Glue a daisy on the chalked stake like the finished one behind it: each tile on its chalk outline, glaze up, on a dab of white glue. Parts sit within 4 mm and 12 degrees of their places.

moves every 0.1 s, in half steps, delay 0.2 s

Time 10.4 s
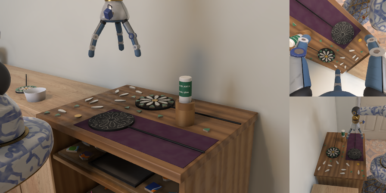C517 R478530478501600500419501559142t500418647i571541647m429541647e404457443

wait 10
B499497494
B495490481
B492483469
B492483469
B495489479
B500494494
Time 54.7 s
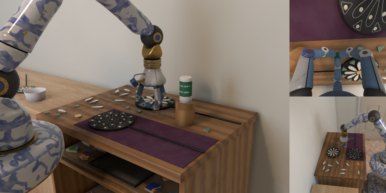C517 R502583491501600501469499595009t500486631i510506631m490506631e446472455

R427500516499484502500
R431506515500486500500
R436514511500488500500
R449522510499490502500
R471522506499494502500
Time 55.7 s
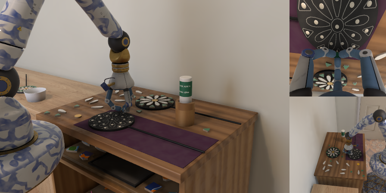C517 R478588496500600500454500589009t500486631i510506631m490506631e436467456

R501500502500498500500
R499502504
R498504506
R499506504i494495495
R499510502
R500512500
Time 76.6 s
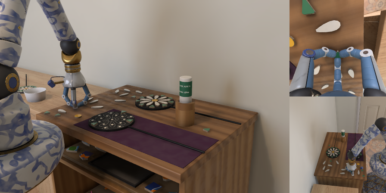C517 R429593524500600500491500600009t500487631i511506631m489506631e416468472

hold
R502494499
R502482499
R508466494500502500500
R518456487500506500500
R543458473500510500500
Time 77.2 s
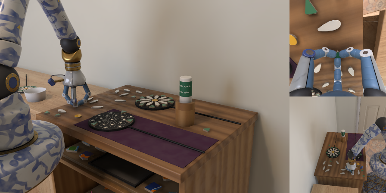C517 R430589523500600500492500600008t500487631i511506632m489506631e415467469

R567468457500510500500
R583482445500510500500
R591492439500512500500
R593498438500512500500
R595500438498510499500
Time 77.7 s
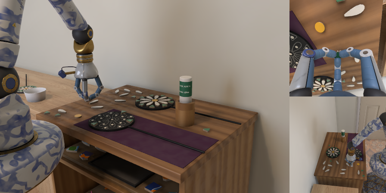C517 R449582511500600501502499600008t500487631i511506632m489506631e419463459

R595500438498510499500
R593502440500512500500
R588504442501512498500
R577508450499510498500
R562516460499508498500
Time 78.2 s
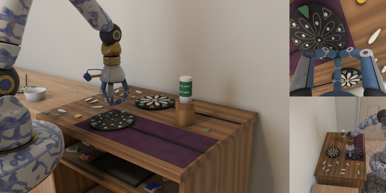C517 R475582494499600501512499599008t500487631i511506632m489506631e429464455

R544522471498508499500
R525522484
R508518494501502498500
R500508500
R498502499
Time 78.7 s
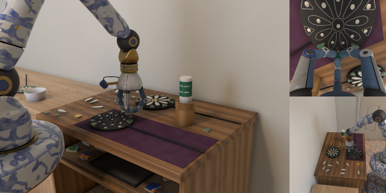C517 R486587487500600500518500598008t500487631i511506632m489506631e436467456

hold
hold
R499506502500502500500
R501512502
R501514502
R500512500
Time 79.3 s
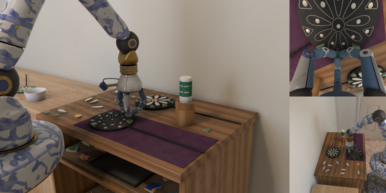C517 R486589487500600500519500598008t500487631i511506632m489506631e437468457

hold
R500502500i493495495m507495495
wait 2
Rt500502499i496498498m504498498
Rt500501500i499500500m501500500
Rt500499500i501501500m499501500
Rt500498500i501501500m499501500
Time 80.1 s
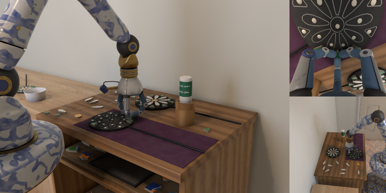C517 R486590487500600500519500598011t500486631i512507632m488506632e438469458

Rt500497500i502501500m498501500
Rt500497500i502501500m498501500
Ri503502500m498501500
Rt500498501
R500496500t500494501i506504501m496502500
R500488500t500492502i507505503m496502501
R499476510500502500500t500493502i506504503m496502501
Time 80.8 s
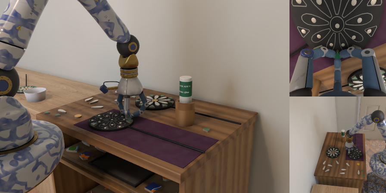C517 R486590487500600500519500598017t500483631i514508631m485508631e437469458

R500466527t500498501i502501501m498502501
R503468553500502500500t500501500
R505478583500504500500
R505488604500506500500
R504496614500506500500i499500500
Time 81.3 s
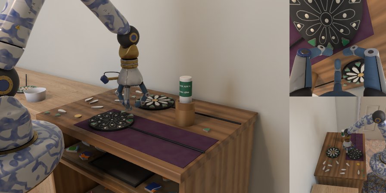C517 R486583499500600500521500598027t500478633i519511633m482510632e435469461

R505500620500504500500
R504502622502504501500e509550569
R505504618502504499500
R505508610502506499500
R503516588
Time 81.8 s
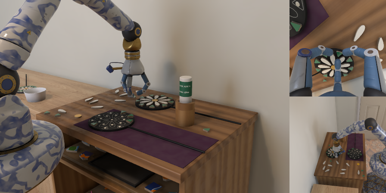C517 R487583531500600499526501597026t500478633i519511633m482511633e438482479

R504528566502504499500
R503530540
R501524519
R501516504
R501506498500500500500
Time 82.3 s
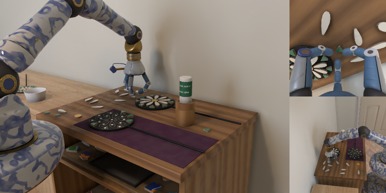C517 R487589547500600500529500596026t500478633i518511633m482511633e441494489

hold
hold
R494502500502502501500
R487506500
R491512502
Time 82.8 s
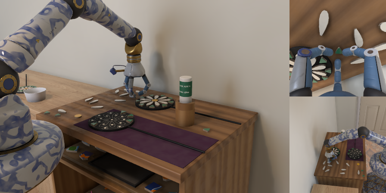C517 R487590547500600500530500595026t500478633i518511633m482511633e441494489

R498518501
R500514500
hold
hold
Rt500502500i498498500m502499500
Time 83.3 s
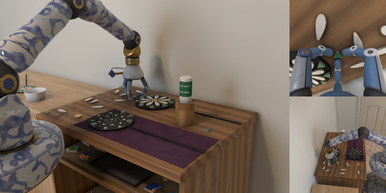C517 R486593548500600501530499595026t500479632i518511632m482511632e441494489

Rt500504500i496497500m504498500
hold
Rt500504501i496498501m503498501
Rt500503501i496498501m503498501
Rt500503501m503498501
Rt500504500i496498500m504498500
Rt500504500i496497500m504498500
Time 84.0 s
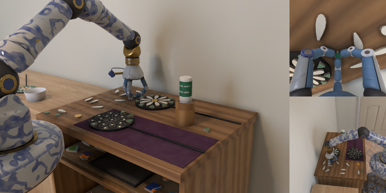C517 R486593548500600501530499595014t500485632i513507632m487508632e441494489

Rt500500499i499499499m501499499
Rt500502498i496497497m504497497
Rt500504496i492496494m507496494
Rt500506496i492496494m508495494
R501504498t500505497m508496495
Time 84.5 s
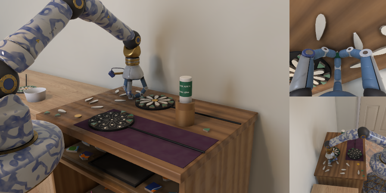C517 R486593548500600501530499595009t500487631i511506632m489506631e441494489

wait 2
R501494498
R499482496
R497464489
R493452473500498500500
R487456444
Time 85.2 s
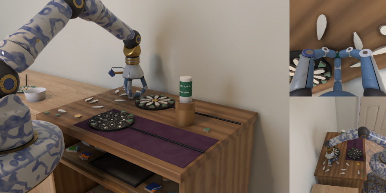C517 R485590547500600500530500595008t500487631i510506631m489506631e440492488

R479468415500496500500
R473482394
R469494385498496499500
R470500381498496499500
R470500381498496501500
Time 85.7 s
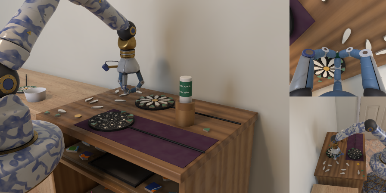C517 R481582526500600501527499596008t500487631i510506631m489506631e433474472

R470500381498496501500
R470500383498496501500
R470500381498496501500
R470502381498496501500
R472504390499496502500
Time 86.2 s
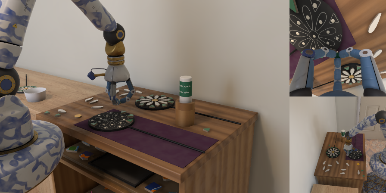C517 R473582493501600501523499597008t500487631i510506631m489506631e425462453

R474508403499496502500
R481516424498496501500
R487524444
R492524469
R498520487
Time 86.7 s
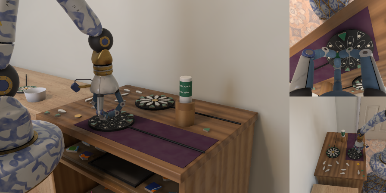C517 R466585467500600501520499598008t500487631i510506631m489506631e421459442

hold
R500504500
hold
hold
R502504501498498499500
